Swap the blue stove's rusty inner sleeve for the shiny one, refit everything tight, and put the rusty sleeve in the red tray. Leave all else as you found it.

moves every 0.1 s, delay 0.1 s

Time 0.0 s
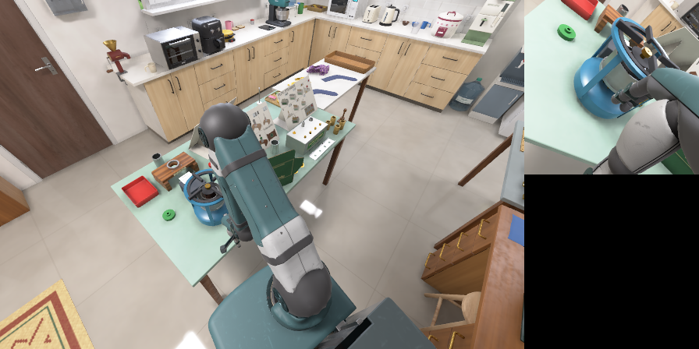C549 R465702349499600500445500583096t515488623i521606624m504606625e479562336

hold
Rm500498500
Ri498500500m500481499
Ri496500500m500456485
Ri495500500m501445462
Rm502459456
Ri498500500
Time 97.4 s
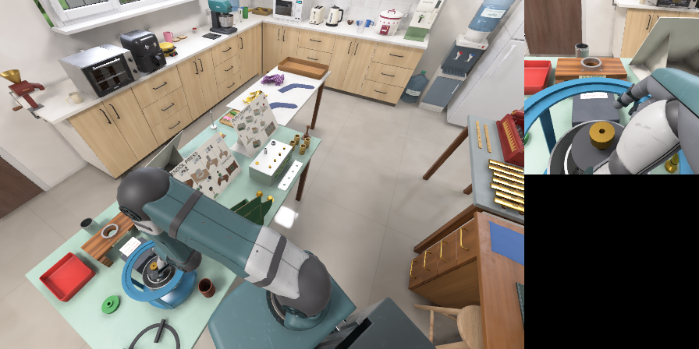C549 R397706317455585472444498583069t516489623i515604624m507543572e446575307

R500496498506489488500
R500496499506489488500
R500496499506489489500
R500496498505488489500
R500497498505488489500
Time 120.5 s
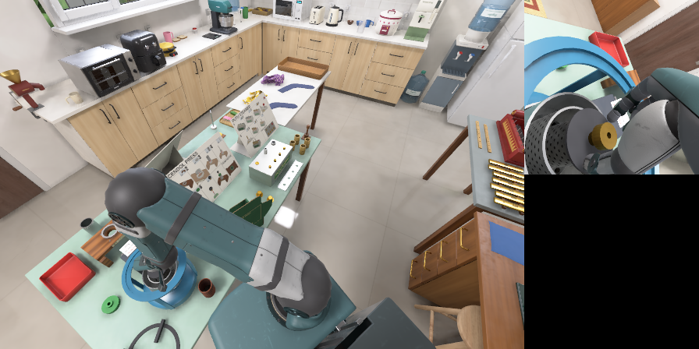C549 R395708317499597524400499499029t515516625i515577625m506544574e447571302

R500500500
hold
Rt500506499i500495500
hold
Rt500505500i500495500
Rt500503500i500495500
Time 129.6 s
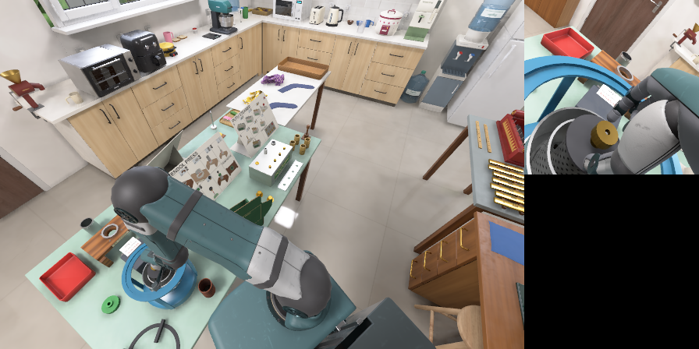C549 R395708317486599498409487540029t515516624i515577625m506544574e446573305

R498500498509487493500
R498499498509487494500
R499499498509487494500
R500500499509487494500
R499500499509487494500
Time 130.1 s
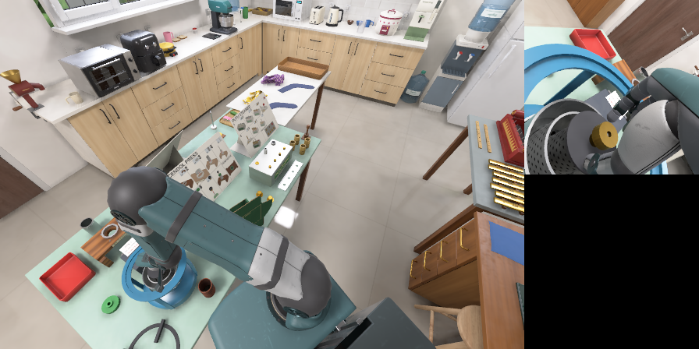C549 R395708317496599514401494515029t515516624i515577625m506544574e446572303

R499500498509487495500
R499500498508488495500
R500500499505492497500
hold
hold
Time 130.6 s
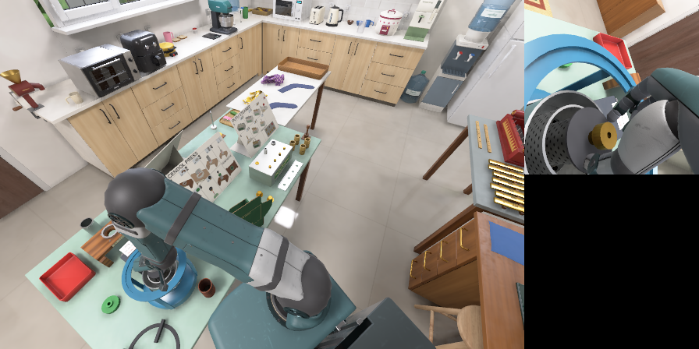C549 R395708317499597525400500498029t515516624i515577625m506544574e446571302

hold
Rt500505500i500496500
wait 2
Rt500504500i500497500
Ri500497500
Rt500503500i500497500
Rt500504500i500497500
Rt499504500i499497500
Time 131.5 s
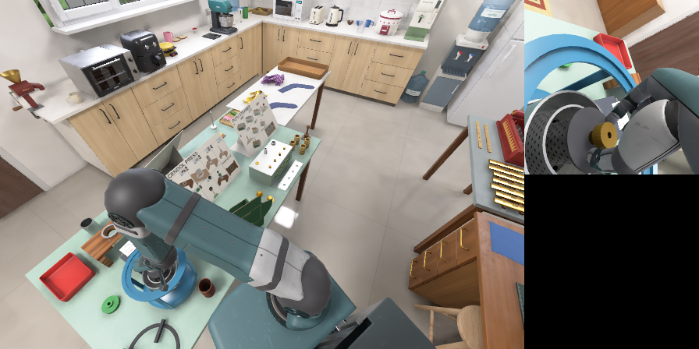C549 R395708317499597525400500498019t516523624i516571625m506544574e446571302

Rt499504500i499497500
Rt500504500i500497500
Rt500499500i500496500
hold
Ri500499501
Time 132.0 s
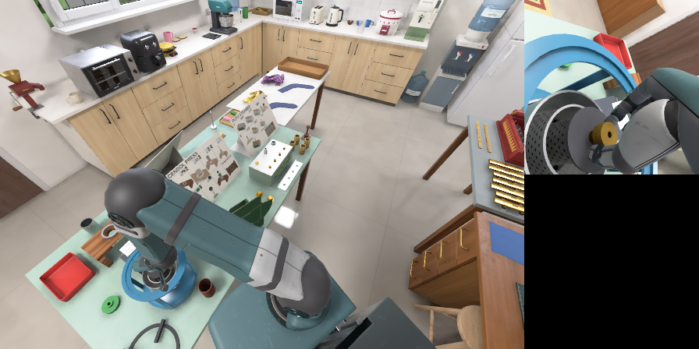C549 R395708317499597525400500498015t515525624i515566625m506544574e447571302

Rt500510498i501494498m500500499
Rt501519495i502485495m500500497
Rt502526492i503478492
Rm500500497
Rt503523493m500500497
Rm500500497
Rt503523492m500500497
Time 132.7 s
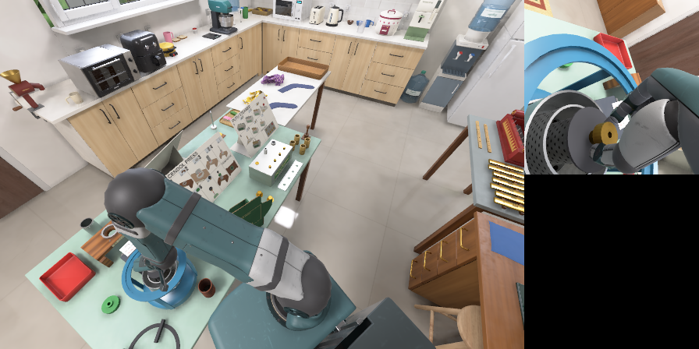C549 R395708317499597525400500498011t515528624i515565625m507544569e446571302

hold
R500499501498503500500m500500497
R499499501493508500500
R499499502491513500500m500500497
R500499503490514501500
R500499503490514502500
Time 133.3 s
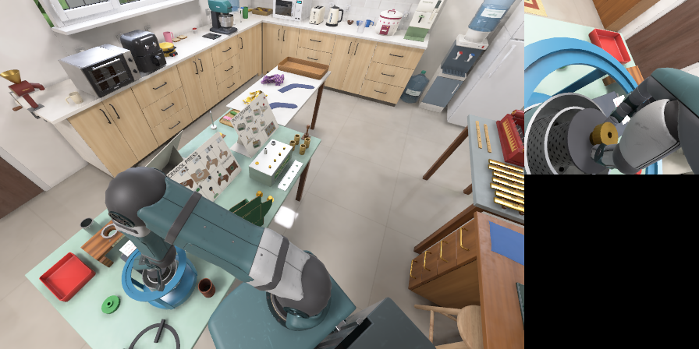C549 R395708317502599515401500511011t513528624i515565625m507544565e447571303

R500499502490514502500t506523492m500501498
R501500502491514503500
R501500502491514503500
R501500502491514503500
R501500502491514504500t509523493
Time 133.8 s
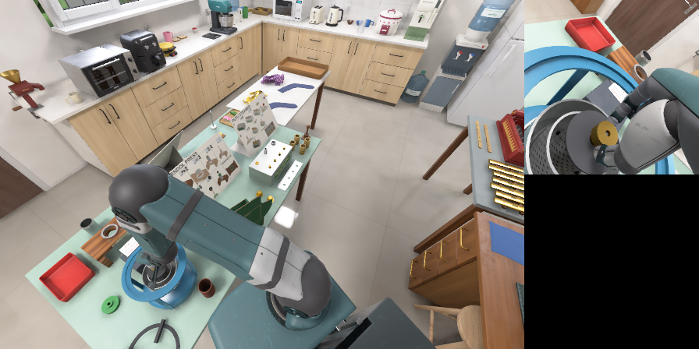C549 R395708317499600497407500536010t510529624i515564625m507545562e447571304

R501500501491515505500
R501500501491514505500t511523492i503481493
R501500501493511504500
Rt513523492
hold
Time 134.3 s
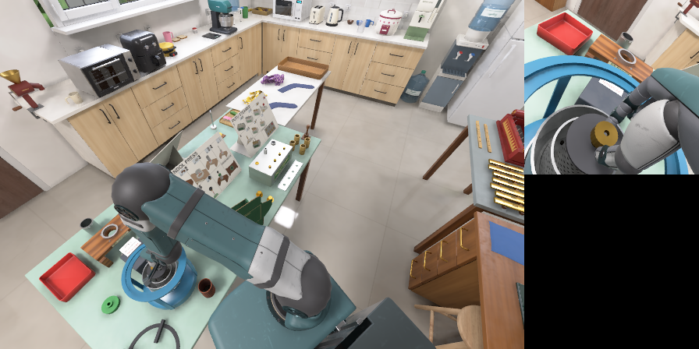C549 R395708317489598484417500556010t509530623i515564625m507545562e447572305

hold
R500500500497504502500t514522492
R501500501495508504500
R501501501494510505500
R501501501494509505500
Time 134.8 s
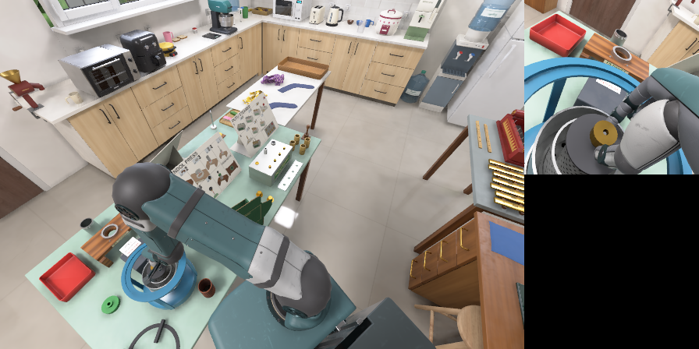C549 R395708317484597480422500563010t510530623i515564625m507545562e447572306

R500500500496506503500t514523492
hold
Rt510522493i503484495
hold
R498501501
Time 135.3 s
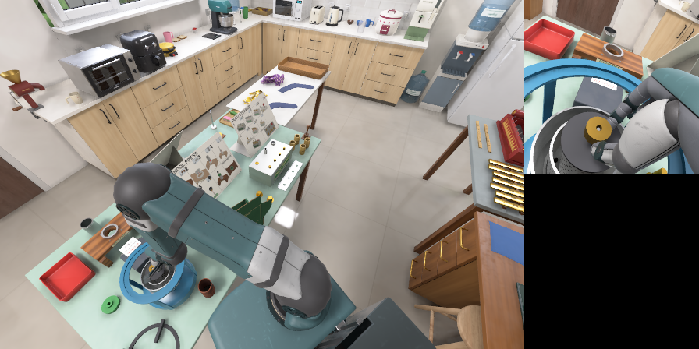C549 R396708317479595477427500568008t515531623i516562624m507545562e447573306

R498501502
R498501503
R499501504500501500500
R499501504
R498501503
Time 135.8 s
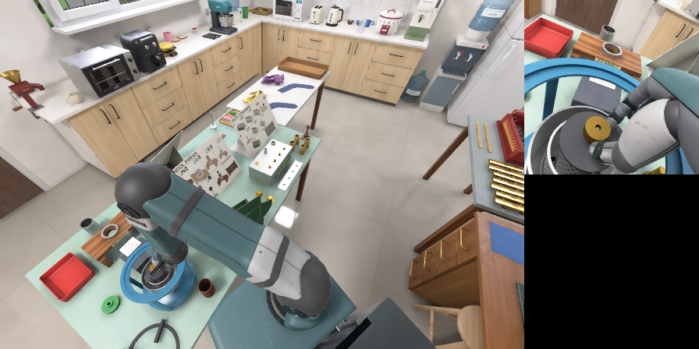C549 R397709318479595477427501569008t516530624i516561624m507545562e447573307

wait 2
Rt503512497i500493498
R497499502t499500500i500501500
Rt500498500i500502500
R497498502t501498499i500505500
R499492501t502493499i500512501m500500502
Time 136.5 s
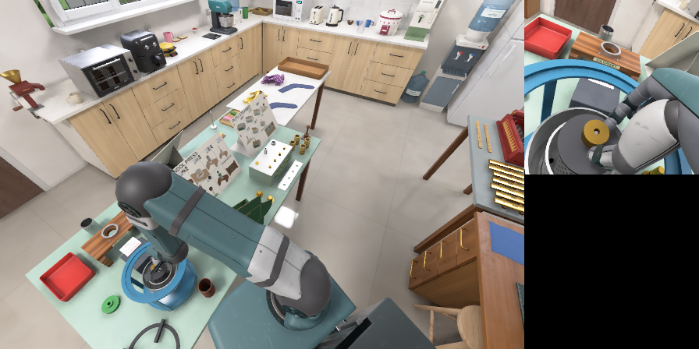C549 R396708319479595477427500569015t515524625i516562624m507545562e447573307

R500484500t502480499i500524501m500499507
R501474498t502470499i500529501m500499509
R502470493501498500500t499476499i499522500m500499507
R506477477501495500500t498490500m500500505
R509489461501491500500
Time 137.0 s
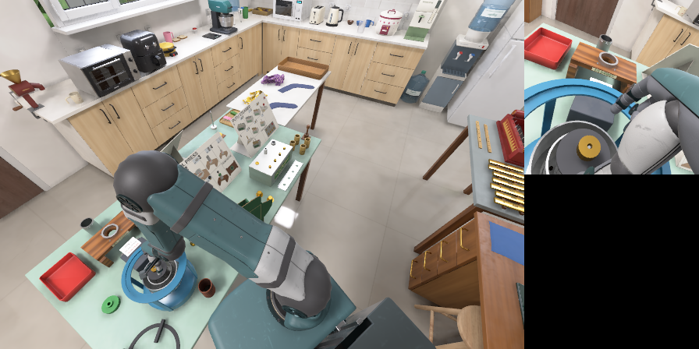C549 R397696314479595477425500566059t516495624i515595625m507543572e453562302

R511497453501489500500t500502501m499500502
R511500450501488500500
R511501450501488500500m500500501
R511501450501487501500t500501500
R511504450501487501500
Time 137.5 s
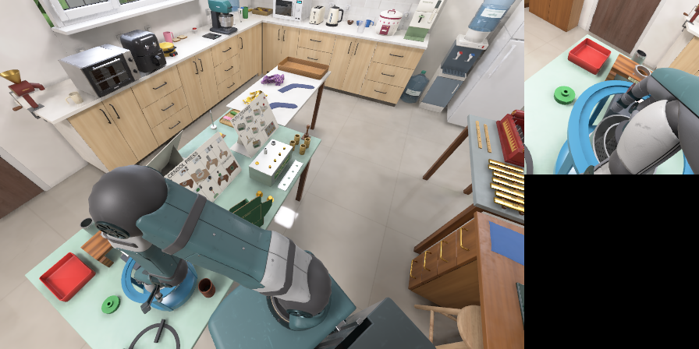C549 R404696290484596476412497548057t515497625i515595625m506543574e452560290

R511510452501487500500
R509523459501489500500
R507535467500491501500
R505542473500492501500
R505544476501493501500
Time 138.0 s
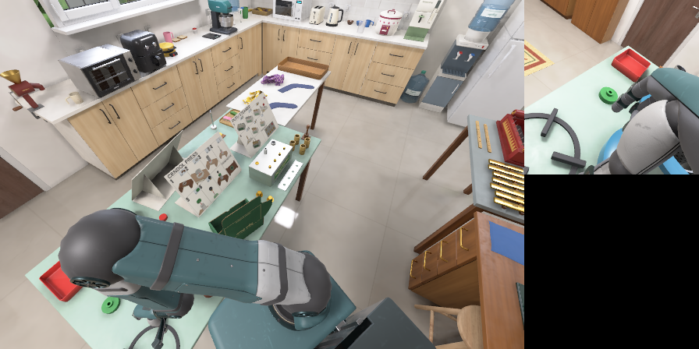C549 R409710270488596475405496530057t516498624i515595625m506543574e442573278

R505544478501493501500
R505545479501493501500
R505545481501494500500
R505545482501494500500
R504540484500495501500
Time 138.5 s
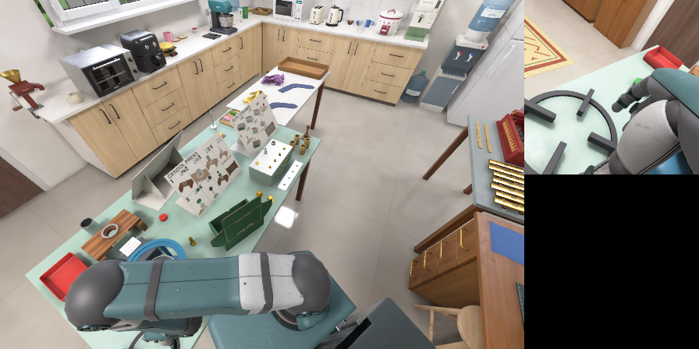C549 R411734259490597476402495518057t516498624i515595625m506543574e434598269

R504534487500496501500
R503527490500497500500
R502520493500498500500
R501511496
R500503499500499501500
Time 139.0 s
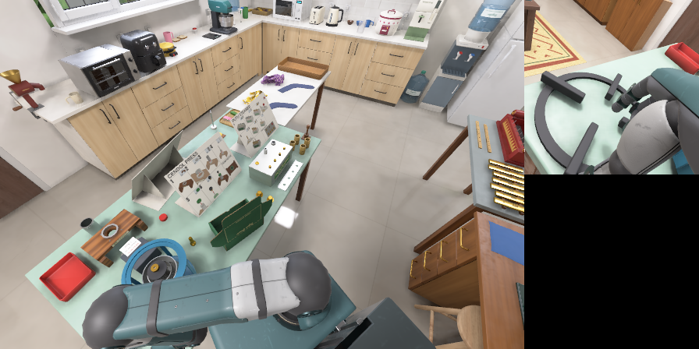C549 R413748254491596475401494513057t516498624i515595625m506543574e433612265

hold
R500499500500500500500
R500501499
R499509496500499500500
R499517493500498500500
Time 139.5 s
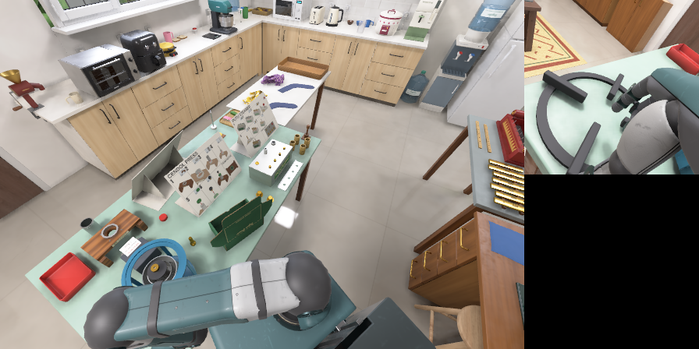C549 R412749253491596475401494512057t516498624i515595625m506543574e433614264

R499518495
R499516498
R500513500
R501510500
hold
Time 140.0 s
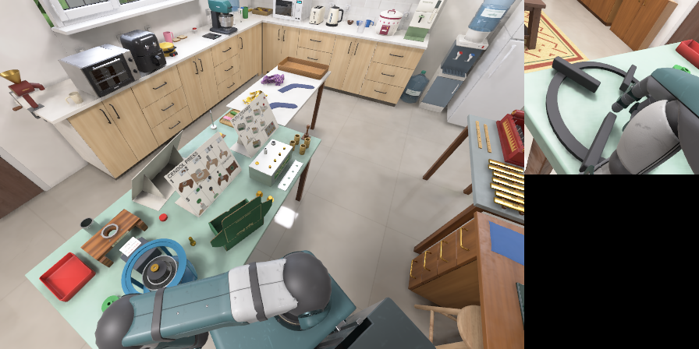C549 R412757252491596475401494511057t516498624i515595625m506543574e433622263

R500502500
hold
hold
Rt499505500i500495500
hold
Rt500504500i500495500
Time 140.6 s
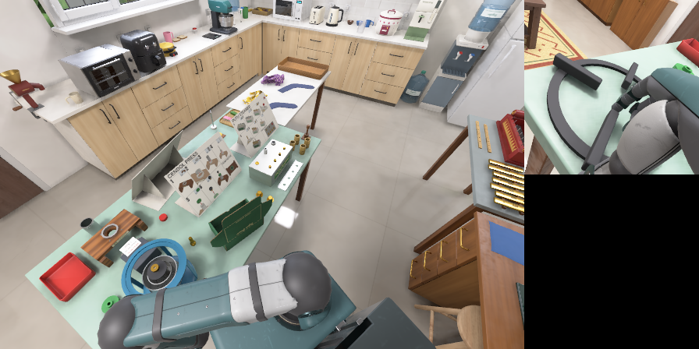C549 R412758252491596475401494511051t515502624i515591625m506543574e433622263

Rt500504500i500495500
Rt500506501i500493501
Rt501518500i501482500m500500497
Rt501529498i502471498
Rt502532497i503469497m500500497
Ri503468496m500500497
Rm500500497
Rm500500497
Rm500500497
hold
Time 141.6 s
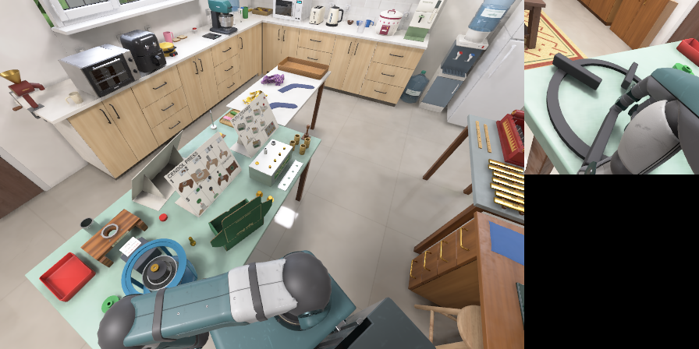C549 R412758252491596475401494511047t515504625i516589626m506544567e433622263

R500499500m500500497
R499495500501500497500
R498490500501500494500
R497484499502500491500i502469496m500501498
R495481499503500488500
R494478499503499486500
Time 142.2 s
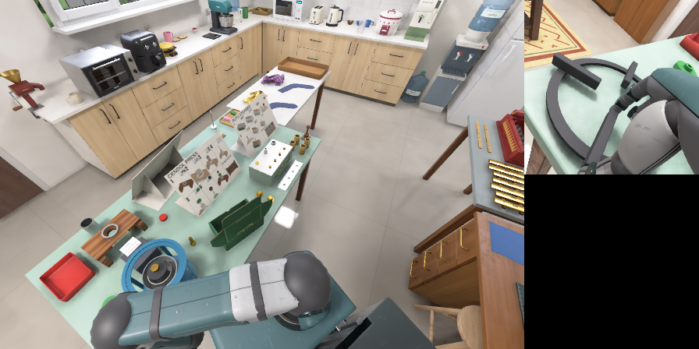C549 R412754252501597477401504511048t515504625i516589626m507544564e433612263

R492478500504499485500
R491478500504499485500
R490477500504499485500
R488478500504499485500
R487480501504498485500
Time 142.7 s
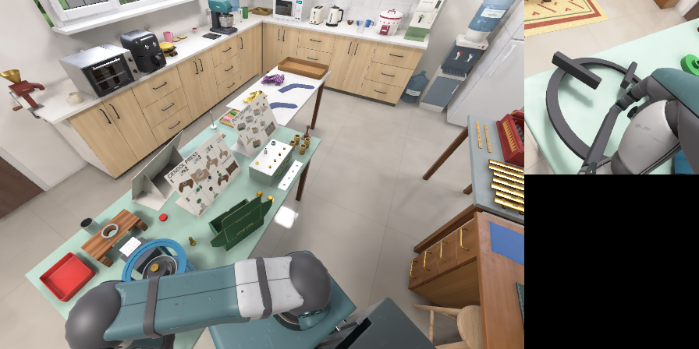C549 R408743252528595484405530510048t515504625i516588626m507545563e435597264

R486480501504498486500
R485481501503498486500
R484482501503497485500
R483483502503497485500
R482483502503497486500
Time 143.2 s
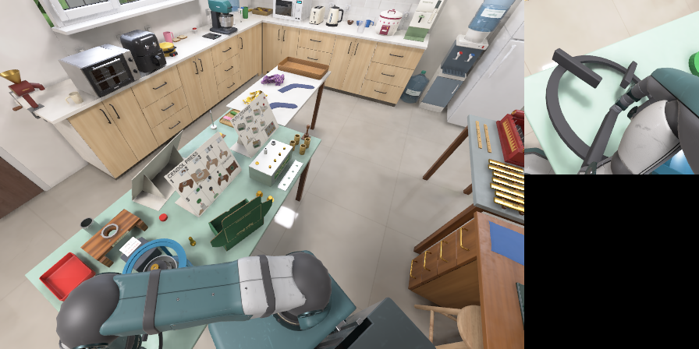C549 R401733253554584492416554508048t515504625i516589626m507545563e435594266

R483483502502497486500
R486484501502498489500
R491485500501498492500
R495486500
R498487500
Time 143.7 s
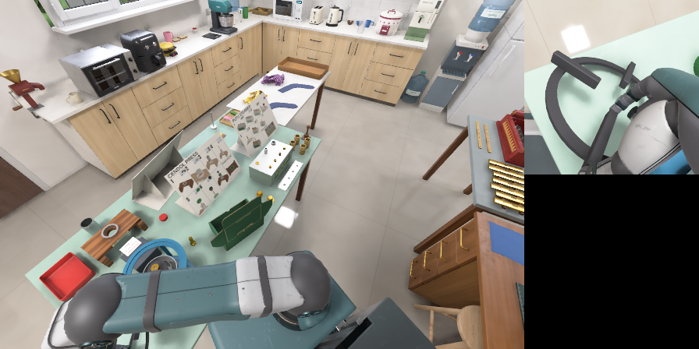C549 R395725254570571497429570507048t515504625i516589626m507545563e435598266

R500491500
R500495499t503531497
R500498499500500500500
hold
R500498500500500501500
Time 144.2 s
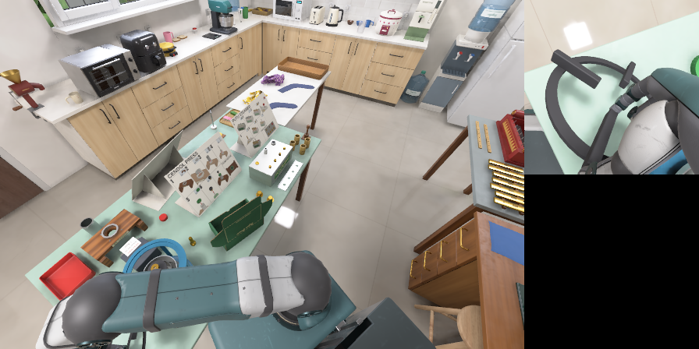C549 R395722254571571498430571507048t515504625i516589626m507545563e435596266

R500497500500500502500
R500492499
R500485499
R500477498t504531496
R500469498
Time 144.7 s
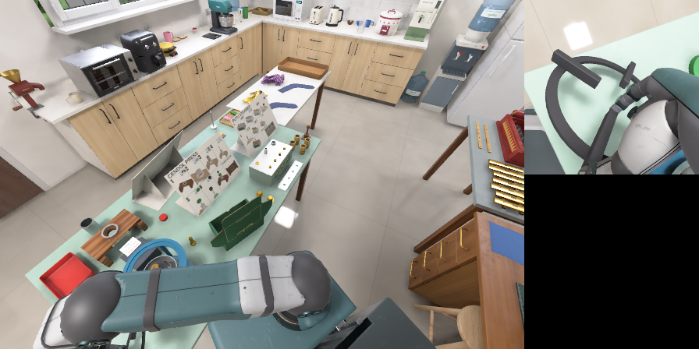C549 R395718254570571497429570507047t515505625i516589626m507545563e436592266

R499462498
R499457498
R500456498t502528497i501467496
R500455499500499501500
R500455500
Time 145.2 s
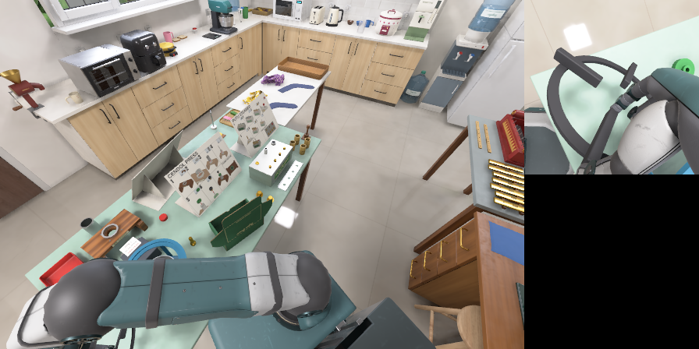C549 R395698253570571498429570507047t517506625i515590625m507545563e442576267

R500455500500500501500
R500456501
R500456502
R500456505500501500500t500529497
R500458509500502501500
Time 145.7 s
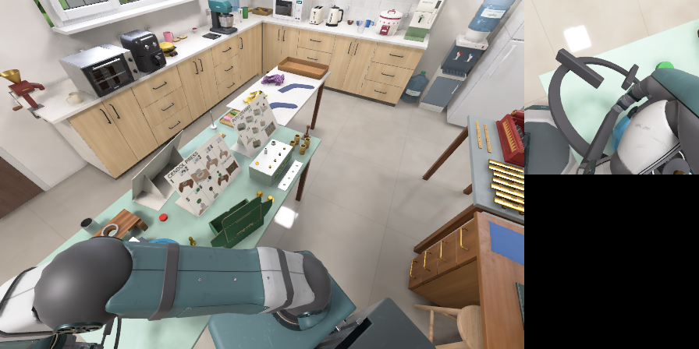C549 R395675254570572498429570507047t517506625i514590625m507545563e450563269

R500465519500504501500
R501473530500506501500
R502484538500507501500
R502493542500508501500
R502498543500509501500
